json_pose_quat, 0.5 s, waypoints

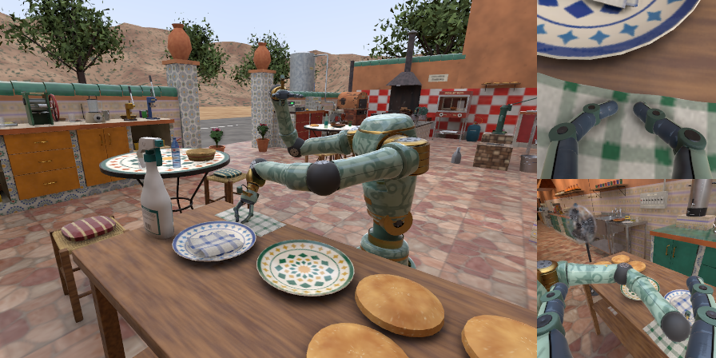R 366 -93 1172, -8 99 -7, 100 8 2, 83, tips 0 -50 96, 0 49 97. L 532 111 809, 38 42 -83, 74 -67 0, 10, tips 0 10 95, 0 -11 95. Camera 509 889 1167, -8 -96 -28, -100 8 0
{"right": {"position": [0.366, -0.093, 1.172], "rotation": [0.497, -0.492, -0.541, -0.467], "gripper": 0.083, "thumb": [0.000, -0.050, 0.096], "index": [0.000, 0.049, 0.097]}, "left": {"position": [0.532, 0.111, 0.809], "rotation": [0.119, -0.874, -0.388, -0.268], "gripper": 0.010, "thumb": [0.000, 0.010, 0.095], "index": [0.000, -0.011, 0.095]}}

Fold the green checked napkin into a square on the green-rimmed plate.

{"right": {"position": [0.367, -0.093, 1.172], "rotation": [0.497, -0.493, -0.542, -0.466]}, "left": {"position": [0.527, 0.110, 0.819], "rotation": [0.111, -0.884, -0.362, -0.274], "gripper": 0.058, "thumb": [0.000, 0.035, 0.096], "index": [0.000, -0.034, 0.097]}}
